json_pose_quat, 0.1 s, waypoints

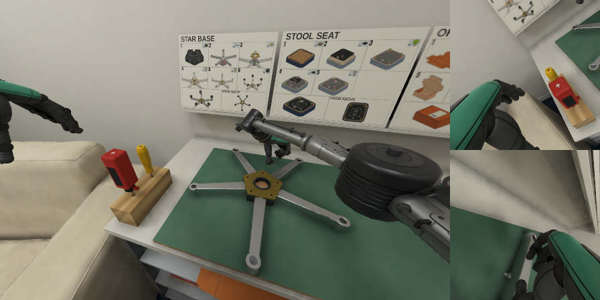R 677 -210 64, -26 -24 -93, 58 -81 5, 21, tips 16 20 107, 17 70 108, 7 43 74, -10 41 66, -21 39 60. L 457 363 285, 0 -1 -100, -98 20 0, 96, tips 15 12 123, 21 -106 124, 4 -106 125, -13 -107 122, -28 -104 102. Base. Head 0 20. Camera 193 0 433, 84 0 -54, 0 -100 0
{"right": {"position": [0.677, -0.210, 0.064], "rotation": [0.077, 0.938, 0.294, -0.164], "gripper": 0.021, "thumb": [0.016, 0.020, 0.107], "index": [0.017, 0.070, 0.108], "middle": [0.007, 0.043, 0.074], "ring": [-0.010, 0.041, 0.066], "little": [-0.021, 0.039, 0.060]}, "left": {"position": [0.457, 0.363, 0.285], "rotation": [0.004, 0.634, -0.773, 0.002], "gripper": 0.096, "thumb": [0.015, 0.012, 0.123], "index": [0.021, -0.106, 0.124], "middle": [0.004, -0.106, 0.125], "ring": [-0.013, -0.107, 0.122], "little": [-0.028, -0.104, 0.102]}, "base": [0.000, 0.000, 0.000], "head": [0.001, 0.352]}

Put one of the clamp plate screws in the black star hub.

{"right": {"position": [0.677, -0.211, 0.064], "rotation": [0.078, 0.939, 0.294, -0.160], "gripper": 0.011, "thumb": [0.017, 0.029, 0.107], "index": [0.017, 0.065, 0.108], "middle": [0.007, 0.043, 0.073], "little": [-0.021, 0.039, 0.058]}, "left": {"rotation": [0.005, 0.637, -0.771, 0.001]}, "head": [0.009, 0.351]}
